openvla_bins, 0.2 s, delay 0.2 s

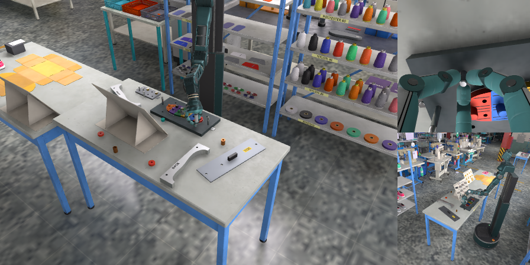R -25 -54 1934, 1 78 62, -25 -60 76, 10, tips 0 -14 151, 11 6 151, -11 7 151. Base. Camera 1204, -1 -78 -62

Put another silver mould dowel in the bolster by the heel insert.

124 108 117 128 128 128 38 128 128 128 128 128 128 128 128 128 128 128 128
